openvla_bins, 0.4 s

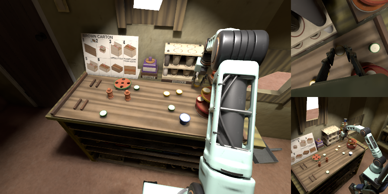R 345 -98 840, 9 51 86, 93 25 -25, 39. Base. Head 8 45. Camera 606, 0 -71 -71

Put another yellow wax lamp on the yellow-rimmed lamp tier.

134 93 70 129 150 150 51 128 128 128 128 128
